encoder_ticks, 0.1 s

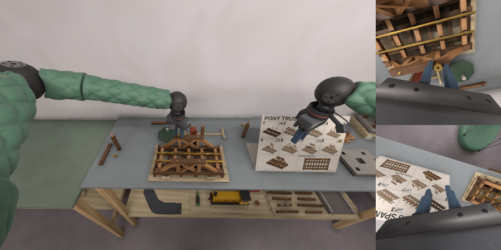R joints 119 81 -123 131 90 -84 20, 545 -428 1162, 0 0 -100, -48 87 0, 34. L joints 92 35 -109 112 84 -73 53, 679 60 1028, 0 0 -100, 42 91 0, 26. Torso joints 839. Base. Head 1 43. Camera 146 -2 1603, 73 2 -69, 3 -100 0
3405,2972,649,3541,3073,1090,2274,34,3098,2441,803,3324,3008,1223,2653,26,839,0,0,2048,2064,2537

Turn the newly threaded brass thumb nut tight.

3410,2973,653,3541,3079,1083,2273,34,3098,2443,813,3326,3013,1214,2975,26,833,0,0,2048,2063,2537
